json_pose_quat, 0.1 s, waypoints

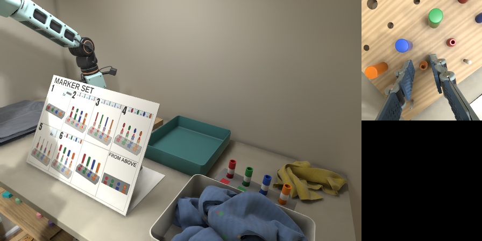R 641 205 70, 21 -12 -97, -48 -88 0, 30. Base. Camera -10 -490 494, 80 41 -44, 49 -87 6
{"arm": {"position": [0.641, 0.205, 0.070], "rotation": [0.031, 0.961, -0.247, 0.116], "gripper": 0.030}, "base": [0.000, 0.000, 0.000]}

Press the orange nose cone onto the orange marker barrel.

{"arm": {"position": [0.641, 0.206, 0.051], "rotation": [0.030, 0.961, -0.247, 0.117]}}
